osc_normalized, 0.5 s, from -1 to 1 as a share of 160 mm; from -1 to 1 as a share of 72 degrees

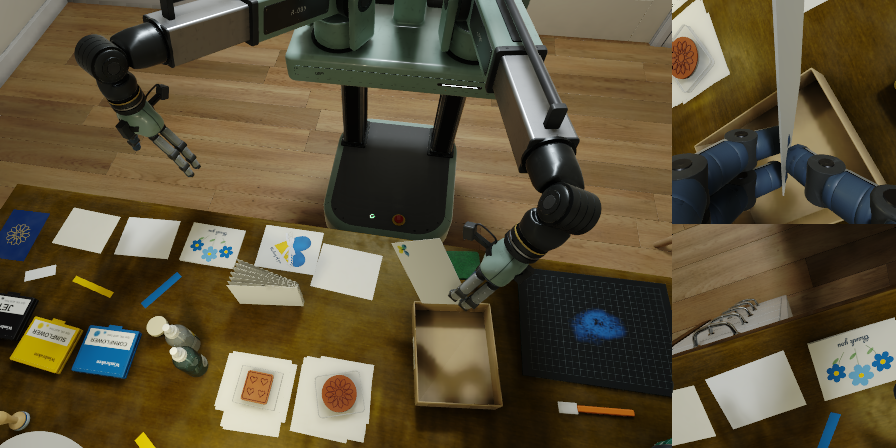R 530 -455 945, 0 0 -100, 26 97 0, 126, tips 0 -75 146, 12 74 147, -12 74 147. L 718 175 906, 25 -40 -88, -83 38 -41, 0, tips 0 8 144, 12 -5 146, -12 -5 146. Camera 1015 46 1642, -48 -14 -87, -19 98 -5

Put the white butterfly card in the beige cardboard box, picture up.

[0.000, 0.000, 0.000, 0.000, 0.000, 0.000, -1.00, 0.000, 0.000, 0.000, 0.000, 0.000, 0.000, 0.000, 0.000, 0.000, 0.430, 0.147, -0.046, -0.071, -0.366, -0.252, 1.00, 0.000, 0.000, 0.000, 0.000, 0.000, 0.000, 0.000, 0.000, 0.000]
